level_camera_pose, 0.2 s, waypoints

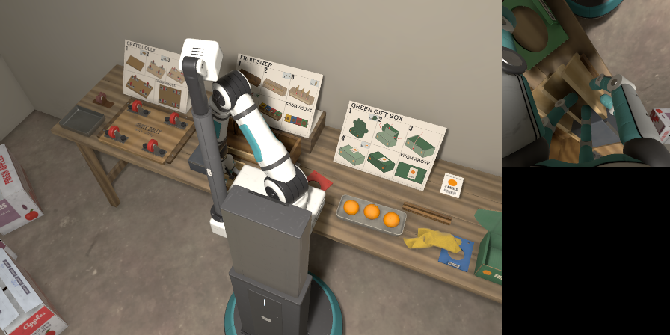R -216 1550 1189, 4 100 9, -90 0 44, 106, tips 0 -119 127, 21 -7 147, 19 26 147, -19 26 147, -21 -7 147. Base. Camera 1653, -5 78 62, 100 7 0
R446887547504600509410500544106t500500500i500500500m500500500r500500500l500500500 B500500500

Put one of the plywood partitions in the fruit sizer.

R446887547504599509410500543101i493502500m496494501r505493500l507502500
